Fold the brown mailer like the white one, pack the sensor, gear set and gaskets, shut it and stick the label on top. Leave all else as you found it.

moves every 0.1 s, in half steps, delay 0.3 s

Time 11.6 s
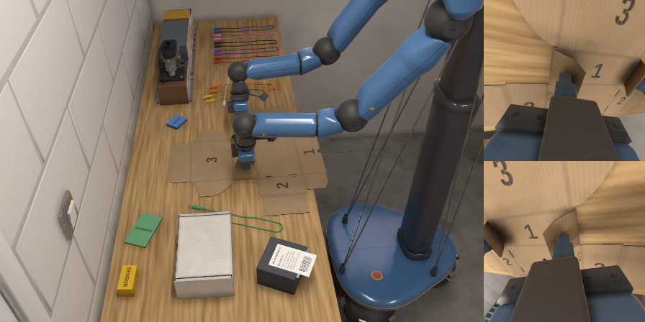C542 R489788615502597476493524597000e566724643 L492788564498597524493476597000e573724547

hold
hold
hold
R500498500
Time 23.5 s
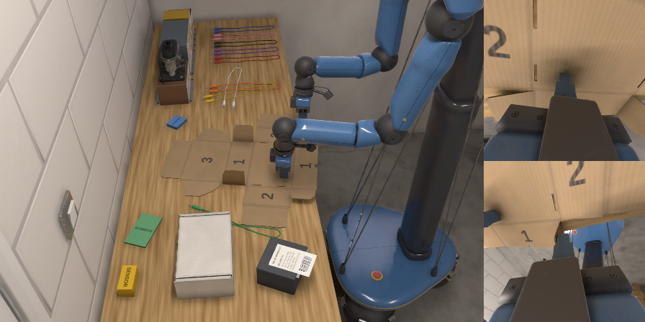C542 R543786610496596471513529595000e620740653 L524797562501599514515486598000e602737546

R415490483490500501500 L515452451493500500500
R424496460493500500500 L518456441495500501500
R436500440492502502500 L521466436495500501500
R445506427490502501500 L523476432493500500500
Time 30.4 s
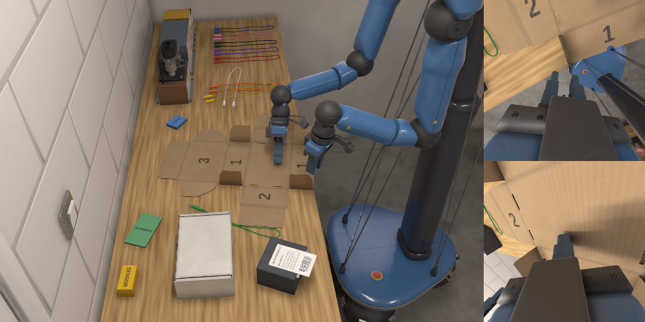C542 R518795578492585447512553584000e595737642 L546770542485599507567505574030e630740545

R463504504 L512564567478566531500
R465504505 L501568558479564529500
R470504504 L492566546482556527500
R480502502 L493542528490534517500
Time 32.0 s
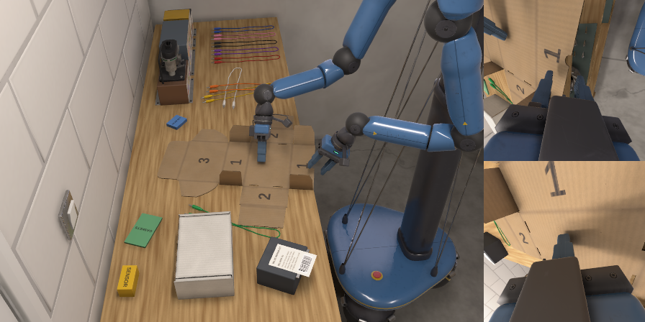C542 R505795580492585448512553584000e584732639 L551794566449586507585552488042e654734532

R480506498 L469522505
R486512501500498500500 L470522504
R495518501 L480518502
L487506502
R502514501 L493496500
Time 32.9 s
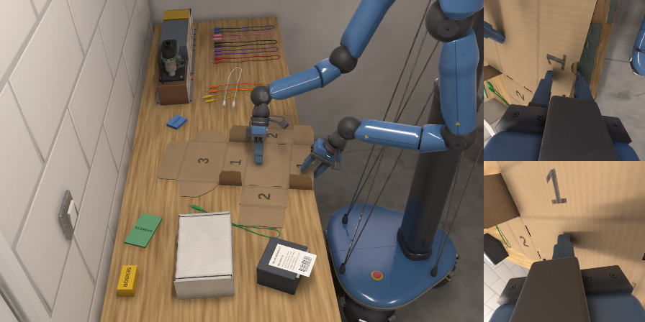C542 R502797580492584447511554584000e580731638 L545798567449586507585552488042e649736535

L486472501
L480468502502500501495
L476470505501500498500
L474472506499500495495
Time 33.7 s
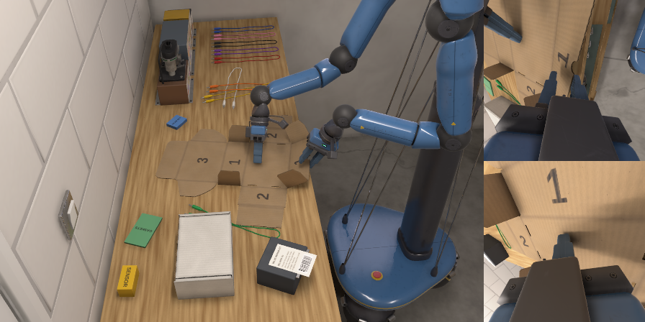C542 R502797580491584447511554584000e580731638 L541787568452588506587548488028e644737537

L472494505497500473500
L473492503497500473496
L473494503495500472500
L473498503495500469497
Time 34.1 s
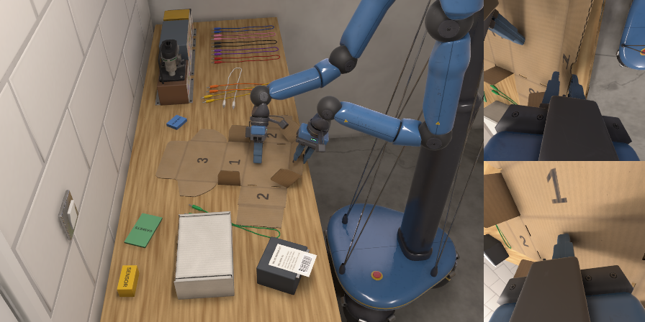C542 R502797580491584447511554584000e580731638 L536784568466594505593534487020e632739542

L473500503496500467500
L476500502496500470486
L488500500498500483500
L503500499
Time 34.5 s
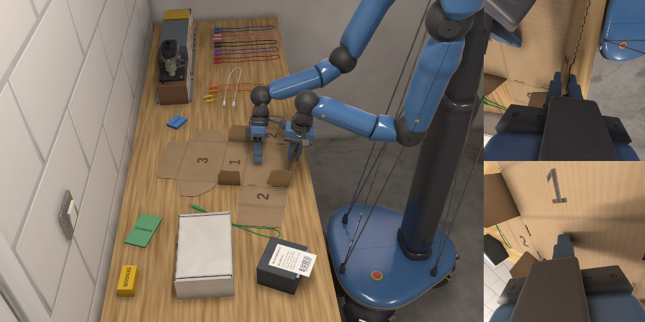C542 R502797580491584447511554584000e580731638 L531783569488599502598512487014e614739547

hold
L505500499
hold
hold
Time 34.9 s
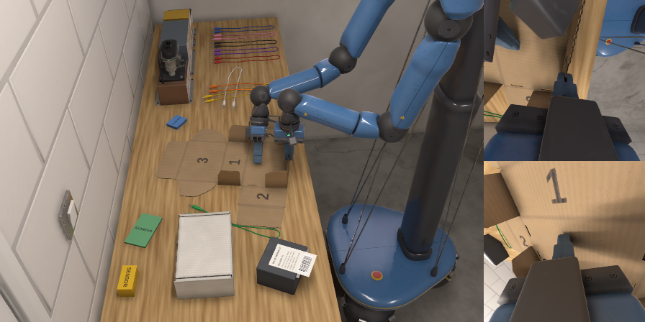C542 R502797580492584447511554584000e580731638 L529782569501600500599499486002e604737549

hold
L503504499
L503506499
L503508499
hold
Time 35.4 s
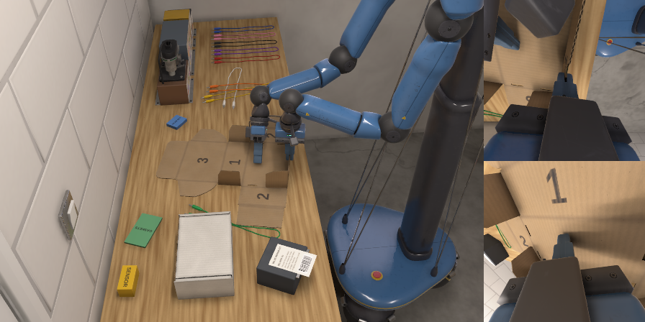C542 R502797580492584447511554584000e580731638 L529782569500600500599500486002e605738549

hold
R506490501 L503504499
R508472502 L504502500
R506474506501496498500 L508500509500496496500
R508488514500492500500 L515500522499492497500
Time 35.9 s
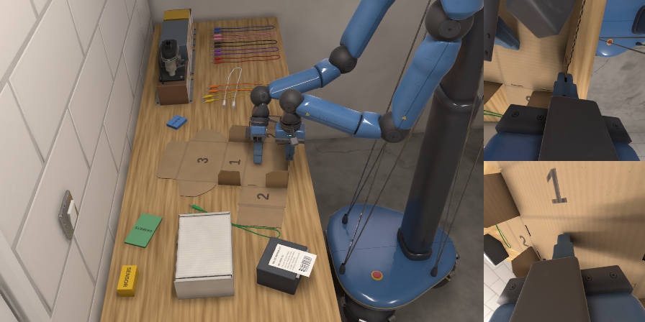C542 R502797580492584447511554584000e580731638 L529782569500600500599500486002e605738549

R515496522500488500500 L520500537499488497500
R520500530500484500500 L524500546499484497500
R519500534500482500500 L524502551501484498500
R519502532500482500500 L522502550500484500500
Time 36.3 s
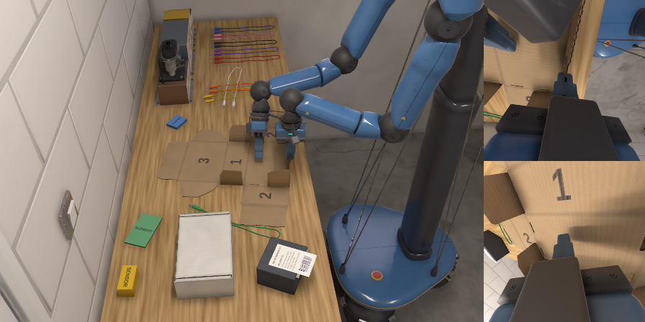C542 R503793582494585447509553584000e582732639 L530782572501600500599499490002e606738550

R513500526500486500500 L518500541501488498500
R511500518500490500500 L514502529501492498500
R507500508 L507504516501496498500
L504506505
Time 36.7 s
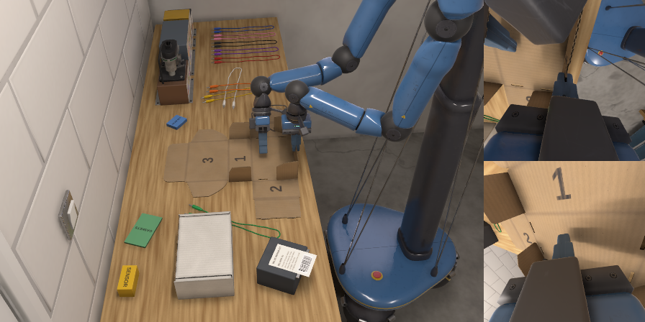C542 R508793589501585447498553585000e583733642 L536782582501600500600499503002e608738551

L503508499
hold
hold
hold
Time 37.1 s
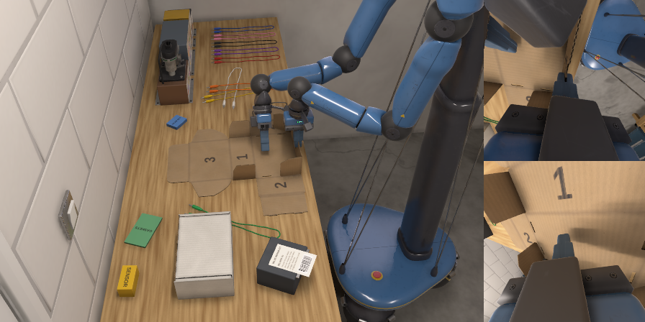C542 R509792591503585447494553584000e584733643 L537782586500600500600500507002e608738552

hold
R497500501
hold
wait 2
R482470527512498495530
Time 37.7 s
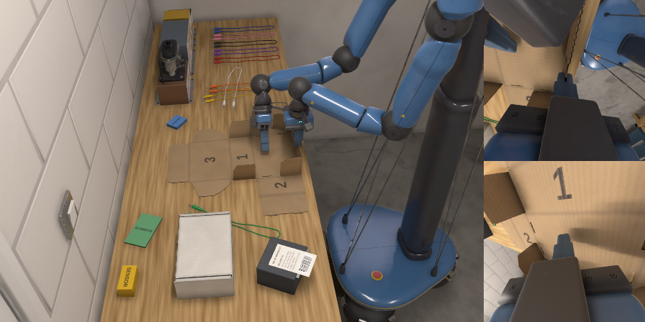C542 R509792591503585447494553585000e584733643 L537783586500600500600500507002e608738552

R466440552525496493500
R453430558534496494500
R448436558540498491500
R438448559541498489500
R432466562540496491500
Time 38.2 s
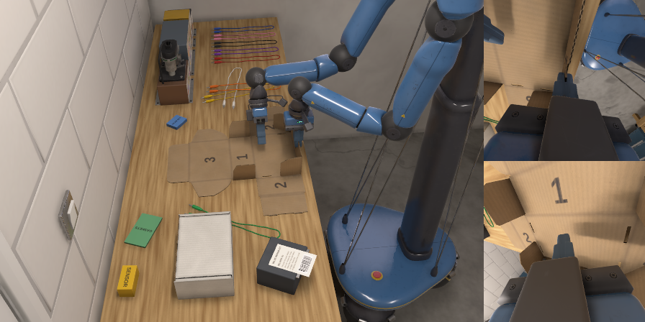C542 R505786597506589455494545589000e579731642 L537783586500600500600500507002e608738552

R436494558535496492500
R443518550532498493500
R455528541526498494500
R480536523
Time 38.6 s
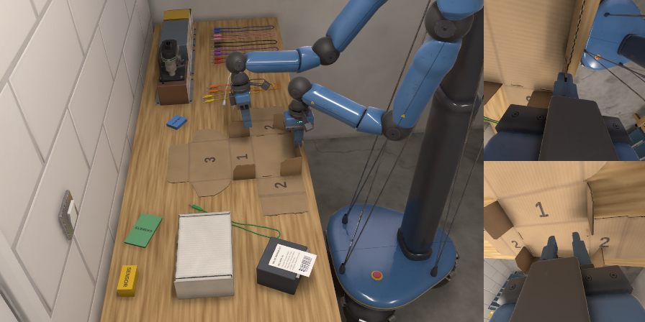C542 R492775610513598483494518598030e562720639 L537783586500600500600500507002e608738552

R501546505504500500500
R508552498
R506544497499500502497
R504524500499500502496
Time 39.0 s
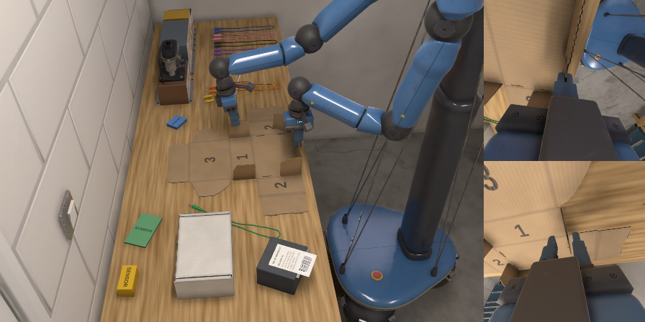C542 R483781619518598501493501600030e549708636 L537783586500600500600500507002e608738552

hold
hold
R500500500501500498497
hold
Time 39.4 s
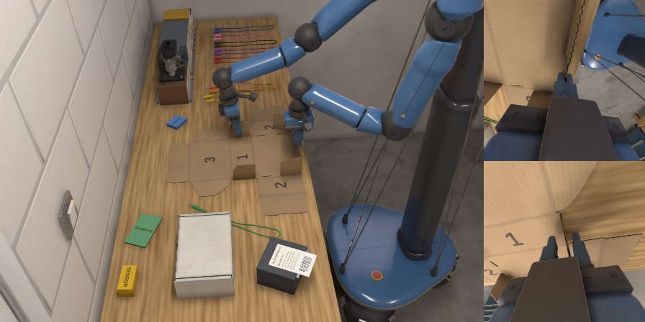C542 R485790618517598501493500600029e549707635 L537783586500600500600500507002e608738552

R498498499500500500497
hold
R500500500500500500497
hold
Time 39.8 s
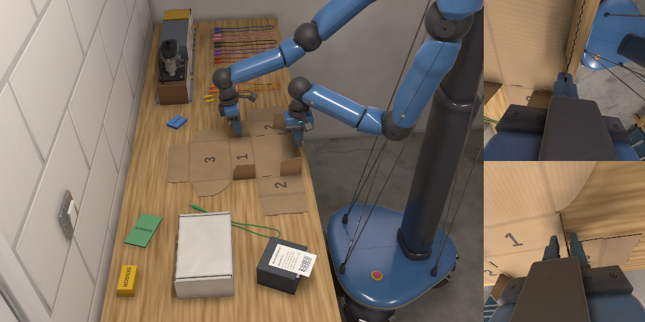C542 R485790618518598502493500600023e548706635 L537783586500600500600500507002e608738552

R500500500500500500497
hold
R499500502500500500497
hold
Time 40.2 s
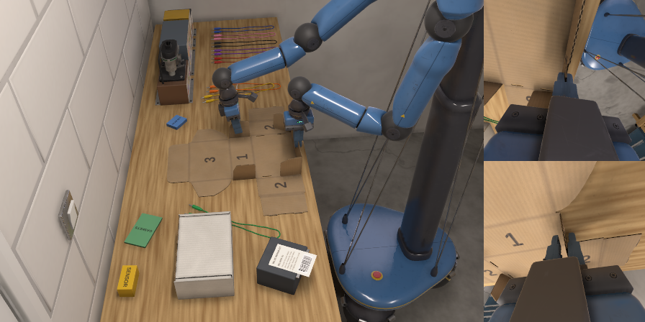C542 R485790618518598501493500600017e548706635 L537783586500600500600500507002e608738552

R500500500500500500497
hold
R500500500500500500497
hold
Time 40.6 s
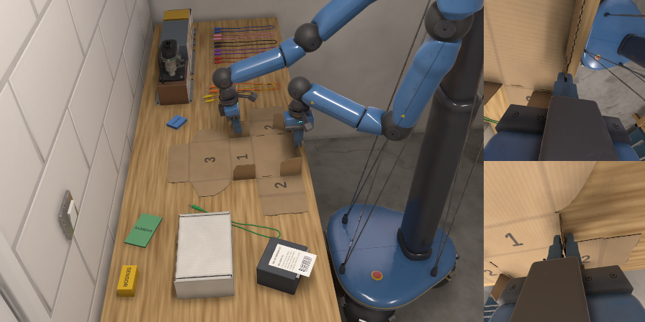C542 R485790619517598501493500600011e548706635 L537783586500600500600500507002e608738552

R500500500499500502500
R502498501497500512500
R504494500499500522500
R509492501500500528500
